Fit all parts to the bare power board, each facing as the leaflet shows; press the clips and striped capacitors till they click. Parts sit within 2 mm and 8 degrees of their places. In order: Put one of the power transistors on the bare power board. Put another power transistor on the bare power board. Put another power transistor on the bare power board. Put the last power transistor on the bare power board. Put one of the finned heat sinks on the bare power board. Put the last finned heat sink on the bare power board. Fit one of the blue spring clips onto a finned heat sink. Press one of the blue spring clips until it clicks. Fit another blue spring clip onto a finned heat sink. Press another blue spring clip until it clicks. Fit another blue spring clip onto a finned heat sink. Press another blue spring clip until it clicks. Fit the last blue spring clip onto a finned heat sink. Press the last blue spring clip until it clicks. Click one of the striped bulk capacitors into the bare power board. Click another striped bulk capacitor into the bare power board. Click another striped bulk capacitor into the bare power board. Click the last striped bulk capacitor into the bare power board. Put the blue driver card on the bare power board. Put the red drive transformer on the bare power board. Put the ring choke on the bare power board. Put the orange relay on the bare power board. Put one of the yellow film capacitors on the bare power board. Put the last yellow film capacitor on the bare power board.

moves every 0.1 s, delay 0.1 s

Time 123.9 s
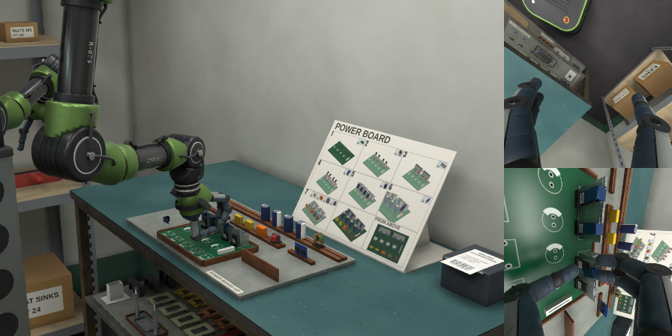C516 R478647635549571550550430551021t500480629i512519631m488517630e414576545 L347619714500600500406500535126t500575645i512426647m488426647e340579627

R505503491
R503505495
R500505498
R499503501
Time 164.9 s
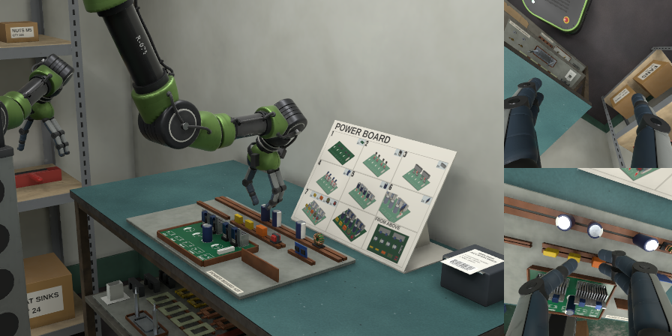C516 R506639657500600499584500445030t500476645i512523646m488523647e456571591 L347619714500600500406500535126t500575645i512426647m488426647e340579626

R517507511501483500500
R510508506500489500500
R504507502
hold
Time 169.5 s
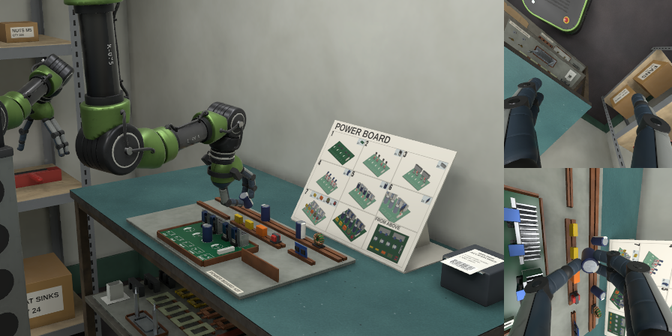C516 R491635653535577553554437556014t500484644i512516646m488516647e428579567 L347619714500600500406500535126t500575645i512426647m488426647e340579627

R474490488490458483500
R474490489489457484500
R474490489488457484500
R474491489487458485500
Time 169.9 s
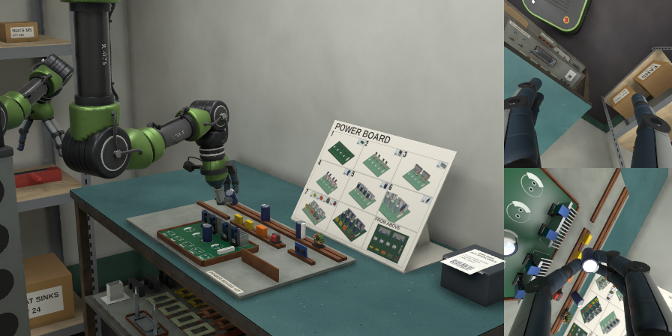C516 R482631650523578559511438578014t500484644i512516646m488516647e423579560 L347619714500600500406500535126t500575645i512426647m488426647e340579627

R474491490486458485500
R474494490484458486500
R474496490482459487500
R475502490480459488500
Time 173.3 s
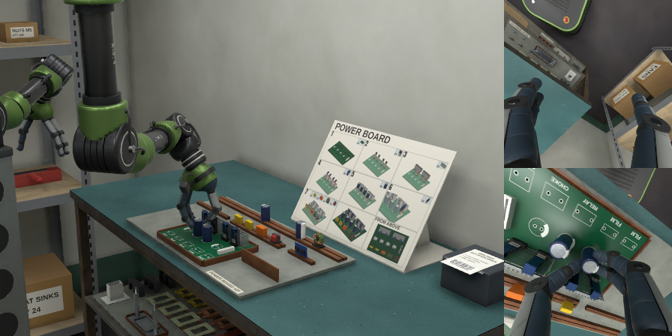C516 R464648643497600503406496534014t500484644i512516646m488515646e427579565 L346619714500600500406500535126t500575645i512426647m488426647e340579627

hold
hold
R500503499t500510496i500491497m500491497
R500500499t500499500i500499500m500499500
Rt500498500i500501500m500501500
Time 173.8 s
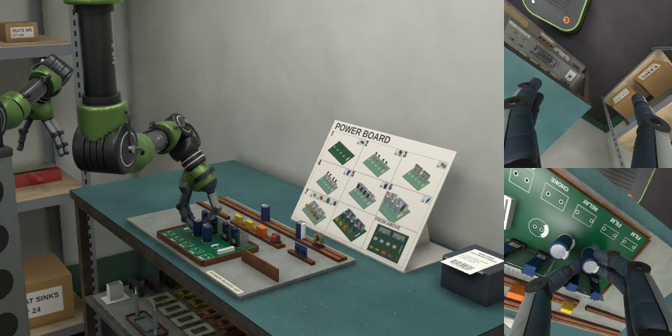C516 R464648643497600503406496534015t500484644i512516646m488516646e427579565 L346619714500600500406500535126t500575645i512426647m488426647e340579627

R500500499t500497500i500502500m500502500
Rt500497500i500503500m500503500
hold
Rt500499500i500502500m500502500
hold
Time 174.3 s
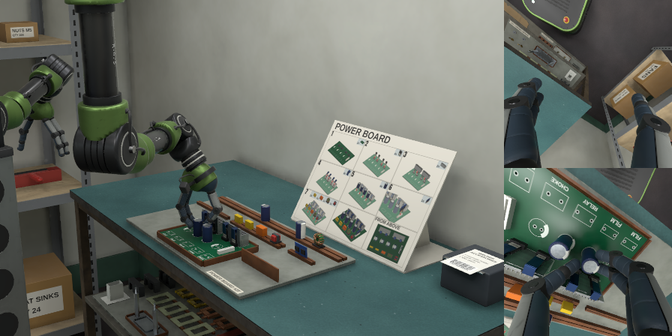C516 R464648643497600502406496534023t500480644i512520646m488520646e427580565 L347619714500600500406500535126t500575645i512426647m488426647e340579627

R500498500
R500491500t500499501m500502500
R500483500t500497501i500502500m500503500
R503473502t500497501
R508467505500500499500
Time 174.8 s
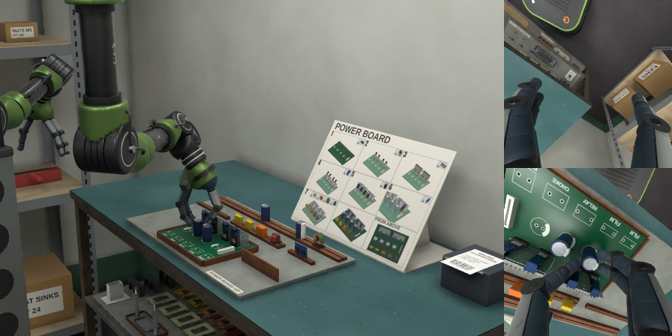C516 R464646643497600503406496534025t500479645i512521646m488521646e427579565 L347619714500600500406500535126t500575645i512426647m488426647e340579627

R519468512500501499500t500498500
R530474520499501499500
R544485529499502499500
R555494537499502499500
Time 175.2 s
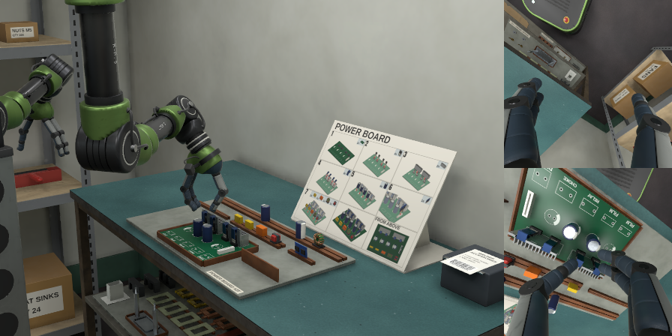C516 R469636646498600503406497534029t500476645i512522646m488523647e428579568 L347619714500600500406500535126t500575645i512426647m488426647e340579627

R563501542499502499500
R566505543499502498500
R563507541499502498500
R557507537499502498500
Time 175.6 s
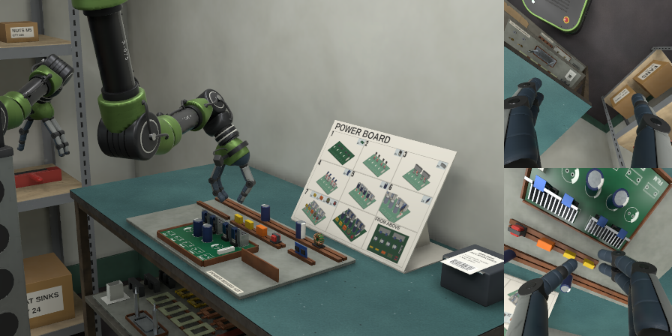C516 R487636659498600501407498536030t500476645i512522646m488523647e436577586 L347619715500600500406500535126t500575645i512426647m488426647e340579627

R547507530
R537508524
R524510515500501499500
R514511509
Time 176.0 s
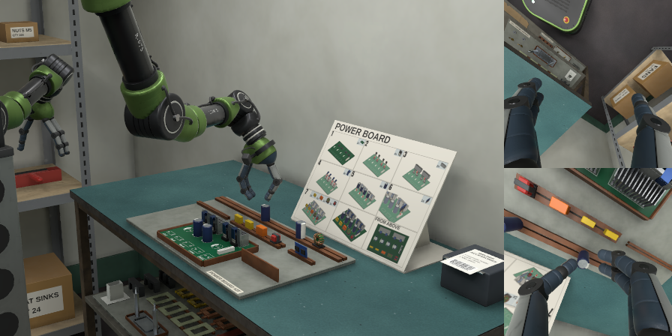C516 R504638669499600499408499538030t500476645i512522646m488523647e446570601 L347619714500600500406500535126t500575645i512426647m488426647e340579626

R506509503
hold
hold
hold
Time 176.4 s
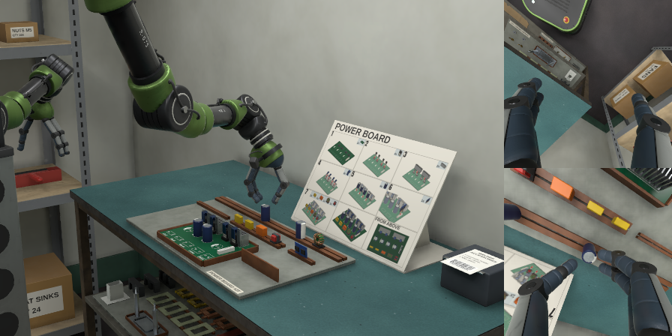C516 R507641672500600499408500539030t500476645i512522646m488523647e449567605 L347619714500600500406500535126t500575645i512426647m488426647e340579626

hold
R499504499501499500500
R499509499501498500500
R499512499501497500500
R499513499500497500500
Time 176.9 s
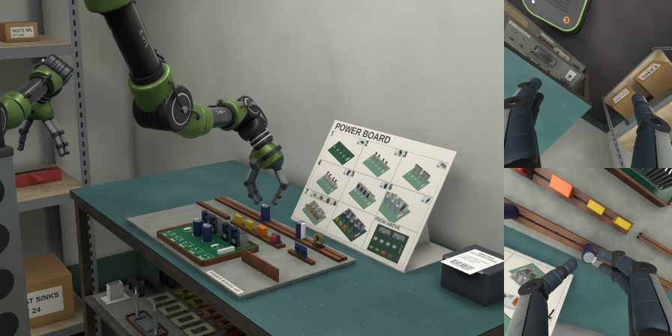C516 R507643672500600500407500538030t500476645i512522646m488523647e449567605 L347619714500600500406500535126t500575645i512426647m488426647e340579626

R499512499
R499510499
R499506499
R500503499
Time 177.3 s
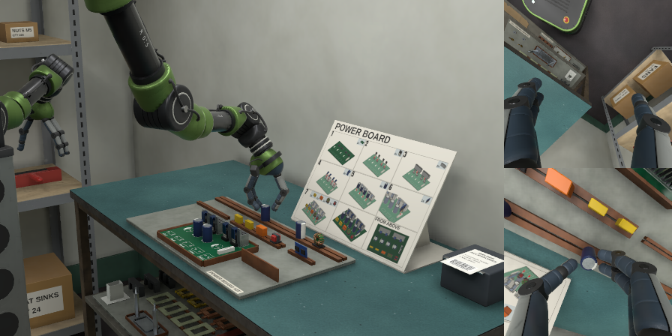C516 R507647672500600500407500535030t500476645i512522646m488523647e450567606 L347619714500600500406500535126t500575645i512426647m488426647e340579626

hold
Rt500504500i500497500m500496500
Ri500496500m500495500
Rt500504500
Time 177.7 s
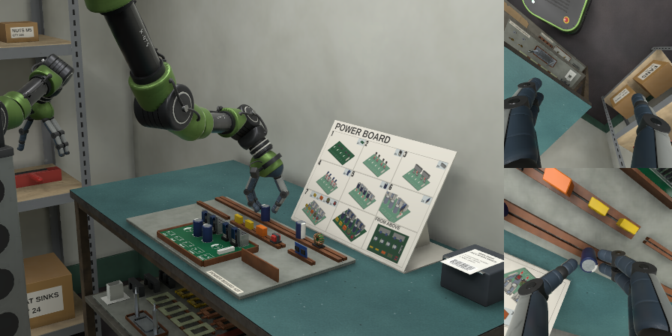C516 R507648672500600500406500535029t500476645i512522646m488522646e450567606 L347619714500600500406500535126t500575645i512426647m488426647e340579626

Rt500504500i500496500m500495500
Rt500504500i500496500m500495500
Rt500504500i500496500m500495500
Rt500501500i500501500m500499500
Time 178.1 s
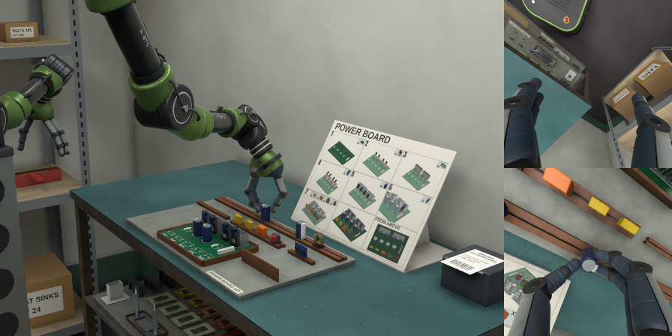C516 R507648672500600500407500535019t500481645i512518646m488516647e450567606 L347619714500600500406500535126t500575645i512426647m488426647e340579626

Rt500508497i500495498m500494498
Rt500516493i500488496m500488495
Rt500522489i500483493m500483492
Rt500520491
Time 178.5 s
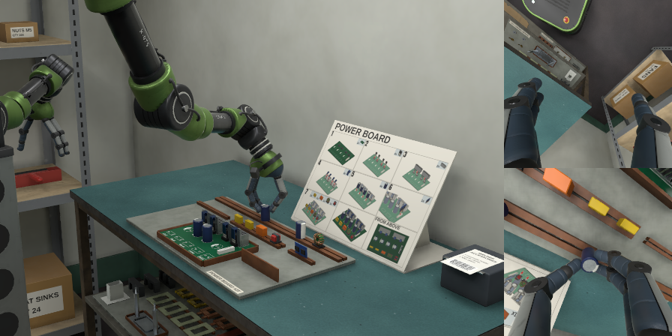C516 R507648672500600500407500535015t500484644i512517646m488516647e450567606 L347619714500600500406500535126t500575645i512426647m488426647e340579626

Ri500483494m500483493
Ri500483493
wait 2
R499491499
R498483498
R494472497
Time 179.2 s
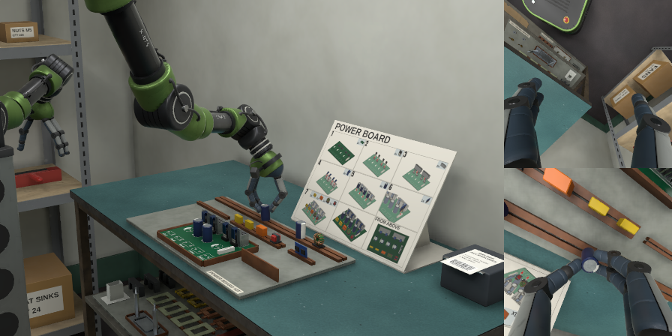C516 R507647672500600500406500535014t500484644i512517646m488515646e450567606 L347619714500600500406500535126t500575645i512426647m488426647e340579626

R487465493
R473464488
R459467483
R443475477
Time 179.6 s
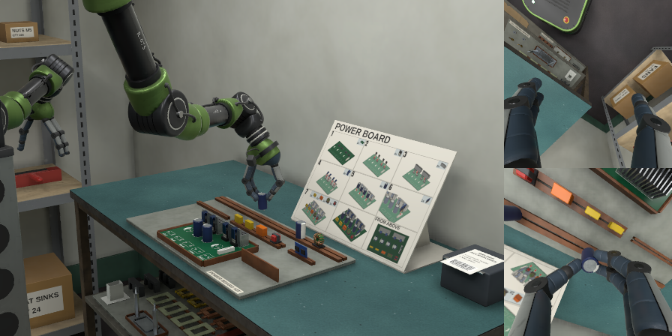C516 R504638671500600500407500536014t500484644i512517646m488515646e446570601 L347619714500600500406500535126t500575645i512426647m488426647e340579626

R433481473
R427486470
R425490469
R430496470
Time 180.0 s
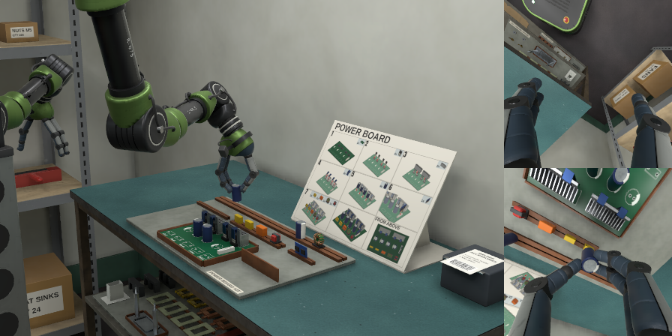C516 R485631663500600500407500535014t500484644i512517646m488515646e436576589 L347619714500600500406500535126t500575645i512426647m488426647e340579626

R436503473
R449515478
R460524483
R474530488
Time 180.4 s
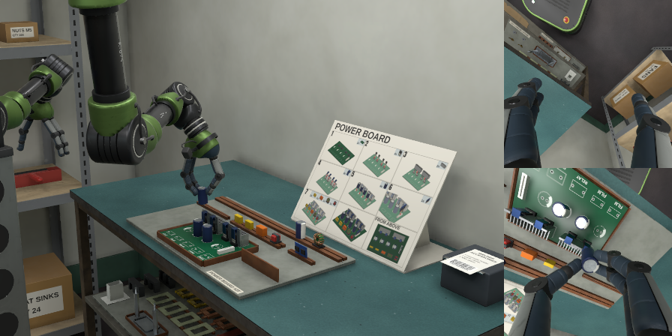C516 R464631655501600500406500535014t500484644i512517646m488515646e429579577 L347619714500600500406500535126t500575645i512426647m488426647e340579627

R485531493
R493528496
R497522498
R498513499
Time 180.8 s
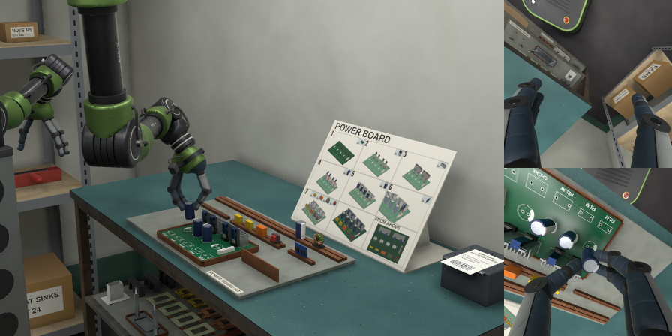C516 R458641652500600500407500536014t500484644i512517646m488515646e428579573 L347619714500600500406500535126t500575645i512426647m488426647e340579627

R499507499
R499502499
Rt500518493i500482493m500482493
hold
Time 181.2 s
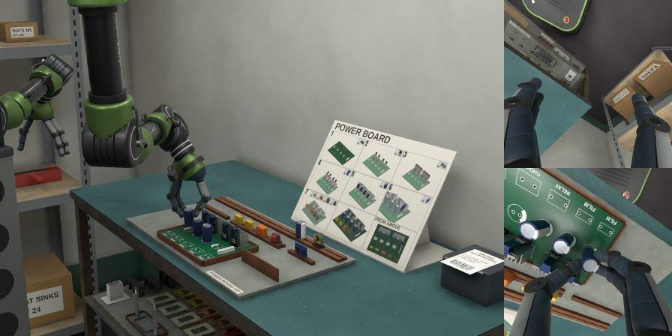C516 R458644652500600500407500536014t500484644i512517646m488515646e428579574 L347619714500600500406500535126t500575645i512426647m488426647e340579627

hold
R500500499501499502500
R501502498502498504500
R502504498502498505500
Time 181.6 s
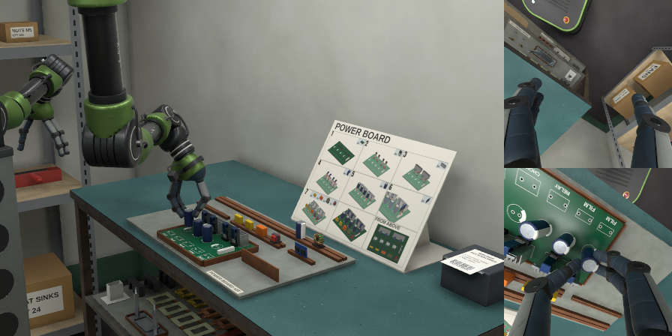C516 R457644652499600500406499535014t500484645i512516646m488514646e428579573 L347619714500600500406500535126t500575645i512426647m488426647e340579627

R502505498
R501505499
R500505499
R500505499
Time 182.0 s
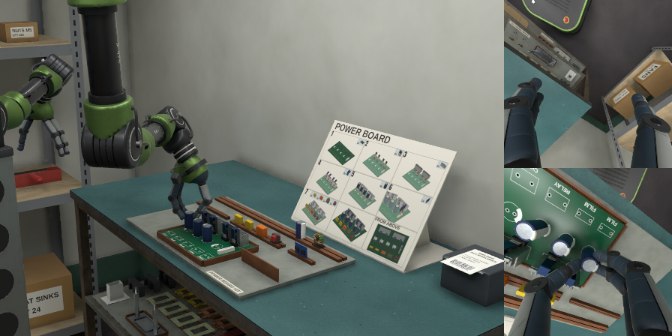C516 R458646652495600502406495534014t500484645i512516646m488514646e428579573 L347619714500600500406500535126t500575645i512426647m488426647e340579627

R500506499
R500507499
R500508499
R499509498
